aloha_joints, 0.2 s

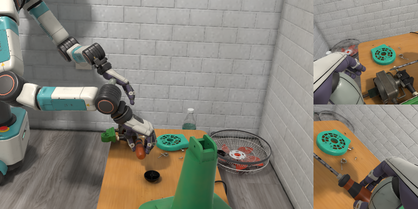R joints 31 42 17 80 53 -60 -23, 600 -535 359, 1 2 -100, 100 1 1, 26, tips 16 24 122, 22 65 123, 5 66 122, -13 64 119, -27 62 108. L joints 62 -5 -67 89 4 -74 84, 559 -251 404, -6 -45 -89, -100 -1 7, 90, tips 15 5 122, 21 -99 120, 4 -101 123, -12 -100 120, -28 -98 101. Torso joints 6. Camera 435 -1469 951, 20 89 -41, 98 -20 4
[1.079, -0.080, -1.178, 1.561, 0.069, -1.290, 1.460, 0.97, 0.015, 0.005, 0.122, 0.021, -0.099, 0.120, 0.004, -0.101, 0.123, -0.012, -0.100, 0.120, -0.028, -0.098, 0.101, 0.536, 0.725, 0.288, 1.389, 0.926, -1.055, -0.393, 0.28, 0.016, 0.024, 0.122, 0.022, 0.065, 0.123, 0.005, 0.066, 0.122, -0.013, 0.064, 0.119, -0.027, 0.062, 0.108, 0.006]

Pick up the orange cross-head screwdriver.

[1.174, -0.123, -1.275, 1.403, 0.119, -1.172, 1.571, 0.97, 0.015, 0.006, 0.122, 0.021, -0.099, 0.120, 0.004, -0.101, 0.123, -0.012, -0.100, 0.120, -0.028, -0.099, 0.100, 0.450, 0.754, 0.342, 1.425, 1.014, -1.075, -0.485, 0.12, 0.021, 0.070, 0.098, 0.020, 0.035, 0.112, 0.005, 0.056, 0.118, -0.012, 0.059, 0.118, -0.027, 0.063, 0.108, 0.006]
